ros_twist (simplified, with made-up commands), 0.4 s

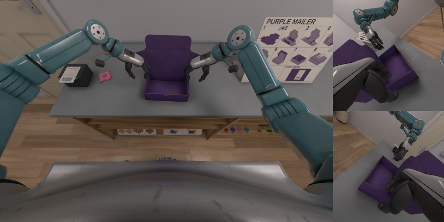R 541 -137 871, 1 0 -100, 23 97 1, 41, tips 15 19 124, 21 75 126, 4 75 125. L 557 133 871, 1 -1 -100, -12 99 -1, 41, tips 15 -19 124, 21 -75 125, 4 -75 126. Base. Head 0 63. Camera 156 0 1281, 45 0 -89, 0 -100 0

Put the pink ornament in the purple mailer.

right_twist: {linear: {x: -0.035, y: -0.044, z: 0.014}, angular: {x: 0.26, y: -0.16, z: -0.14}}
right_gripper: {position: 0.041}
right_thumb: {thumb_x: 0.000, thumb_y: 0.000, thumb_z: 0.000}
right_index: {index_x: 0.000, index_y: 0.000, index_z: 0.000}
right_middle: {middle_x: 0.000, middle_y: 0.000, middle_z: 0.000}
left_twist: {linear: {x: 0.036, y: 0.106, z: -0.018}, angular: {x: 0.00, y: 0.01, z: 0.60}}
left_gripper: {position: 0.076}
left_thumb: {thumb_x: -0.001, thumb_y: 0.049, thumb_z: 0.000}
left_index: {index_x: 0.000, index_y: -0.048, index_z: 0.000}
left_middle: {middle_x: 0.000, middle_y: -0.049, middle_z: 0.000}
cmd_vel: {linear: {x: 0.000, y: 0.000}, angular: {z: 0.000}}
head: {pan: 0.00, tilt: 0.00}
